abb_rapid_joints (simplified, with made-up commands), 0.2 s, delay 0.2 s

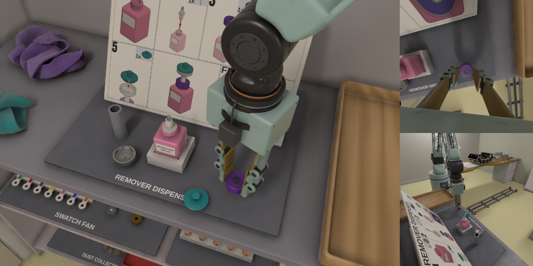R joints 12 42 107 0 31 -81, 763 -159 80, 0 0 -100, -93 37 0, 43. Torso joints 227. Camera 719 225 668, 20 -61 -76, -95 -32 1
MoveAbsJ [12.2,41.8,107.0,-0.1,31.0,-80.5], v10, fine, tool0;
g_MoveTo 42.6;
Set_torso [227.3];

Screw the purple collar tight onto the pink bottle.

MoveAbsJ [12.7,41.8,95.6,-0.1,42.8,-111.2], v300, fine, tool0;
g_MoveTo 35.2;
